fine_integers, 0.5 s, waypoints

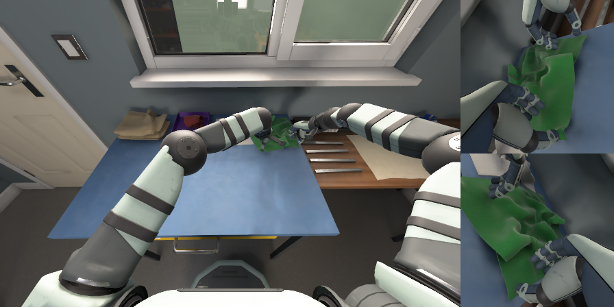R 639 -295 846, 0 0 -100, 91 42 0, 34, tips 13 16 105, 17 63 105, 3 62 106, -11 63 102. L 609 -152 846, 1 -1 -100, -90 43 -2, 35, tips 13 -16 104, 18 -63 105, 3 -63 105, -10 -63 102. Base. Head 0 49. Camera 133 -3 1328, 66 0 -75, 0 -100 0
63875,-29501,84574,16913,26461,-9,3383,1257,1615,10462,1731,6274,10546,314,6242,10559,-1077,6313,10184,60931,-15163,84645,-16759,26496,-228,3452,1299,-1567,10440,1813,-6301,10539,331,-6258,10531,-1044,-6307,10220,0,0,0,7,8492

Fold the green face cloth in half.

64194,-29559,83339,16821,26344,316,3412,1261,1594,10463,1735,6268,10548,308,6161,10546,-1074,6319,10180,61122,-15359,83526,-16444,26472,-699,3434,1299,-1545,10441,1809,-6308,10536,330,-6280,10558,-1041,-6326,10223,-3,1,0,15,8495
